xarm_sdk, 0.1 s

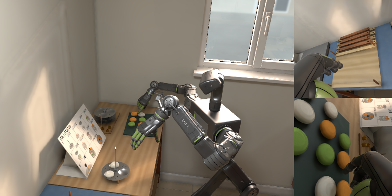R 217 -691 67, 22 -26 -94, 76 65 0, 46, tips 14 5 124, 15 88 126, 7 44 74, -10 41 66, -22 39 59. L 501 202 423, 0 0 -100, -100 0 0, 96, tips 15 12 123, 21 -106 124, 4 -106 125, -13 -107 122, -28 -104 102. Base. Camera 869 1217 1194, -30 -84 -45, -94 33 3
right.set_servo_cartesian([217.0, -690.8, 66.8, 179.9, 19.9, 130.7])
right.set_gripper_position(406)
right.move_thumb(14.4, 5.2, 124.3)
right.move_index(14.7, 88.3, 125.7)
right.move_middle(6.5, 43.7, 73.9)
right.move_ring(-9.8, 40.5, 66.0)
right.move_little(-21.6, 39.3, 59.2)
left.set_servo_cartesian([501.0, 201.8, 422.9, 179.9, 0.0, -89.9])
left.set_gripper_position(850)
left.move_thumb(15.1, 12.0, 123.1)
left.move_index(21.1, -105.7, 124.2)
left.move_middle(4.0, -106.2, 125.3)
left.move_ring(-12.5, -106.9, 121.5)
left.move_little(-28.1, -104.4, 102.2)
base.move(0.0, 0.0, 0.0)

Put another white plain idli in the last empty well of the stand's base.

right.set_servo_cartesian([216.3, -690.7, 61.6, 179.9, 19.8, 130.7])
right.set_gripper_position(409)
right.move_thumb(14.6, 4.9, 124.3)
right.move_index(14.7, 88.5, 125.7)
right.move_middle(6.5, 43.7, 73.6)
right.move_ring(-9.8, 40.3, 65.2)
right.move_little(-21.4, 39.4, 59.2)
left.set_servo_cartesian([501.0, 201.6, 422.9, 179.9, 0.0, -89.9])
base.move(0.0, -0.1, 0.0)
